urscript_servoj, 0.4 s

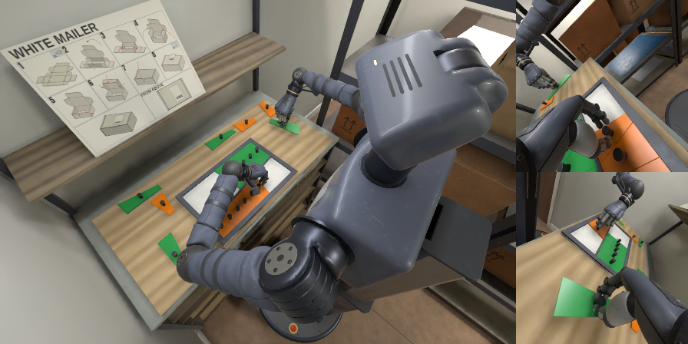R joints 36 55 -34 64 99 -88 -96, 493 -426 86, 0 0 -100, 2 100 0, 7, tips 16 34 124, 24 55 125, 7 57 126, -10 41 58, -21 40 53. L joints 44 18 -73 96 69 -60 -37, 385 -82 52, 1 -4 -100, 19 98 -4, 20, tips 15 -27 125, 24 -63 126, 6 -63 126, -10 -43 57, -22 -42 52. Torso joints 827. Base. Camera 82 324 889, 34 -45 -83, -78 -62 1
servoj([0.6309, 0.9642, -0.5878, 1.1224, 1.7237, -1.5314, -1.6690]) # right
rq_move(237) # right
set_thumb([0.016, 0.034, 0.124]) # right
set_index([0.024, 0.055, 0.125]) # right
set_middle([0.007, 0.057, 0.126]) # right
set_ring([-0.010, 0.041, 0.058]) # right
set_little([-0.021, 0.040, 0.053]) # right
servoj([0.7671, 0.3212, -1.2780, 1.6686, 1.1997, -1.0395, -0.6467]) # left
rq_move(201) # left
set_thumb([0.015, -0.027, 0.125]) # left
set_index([0.024, -0.063, 0.126]) # left
set_middle([0.006, -0.063, 0.126]) # left
set_ring([-0.010, -0.043, 0.057]) # left
set_little([-0.022, -0.042, 0.052]) # left
set_torso([0.827])
set_base([0.000, 0.000, 0.0000])

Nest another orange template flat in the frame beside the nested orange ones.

servoj([0.5659, 0.9126, -0.6149, 1.4438, 1.6340, -1.3455, -1.2787]) # right
rq_move(255) # right
set_thumb([0.016, 0.047, 0.120]) # right
set_index([0.023, 0.051, 0.123]) # right
set_middle([0.006, 0.049, 0.122]) # right
set_ring([-0.010, 0.042, 0.056]) # right
set_little([-0.021, 0.040, 0.052]) # right
servoj([0.7873, 0.3955, -1.2150, 1.7761, 1.1600, -1.0661, -0.4627]) # left
rq_move(159) # left
set_thumb([0.015, -0.021, 0.125]) # left
set_index([0.023, -0.073, 0.125]) # left
set_middle([0.006, -0.071, 0.125]) # left
set_ring([-0.010, -0.041, 0.064]) # left
set_little([-0.021, -0.039, 0.058]) # left
set_base([0.000, 0.000, 0.0001])
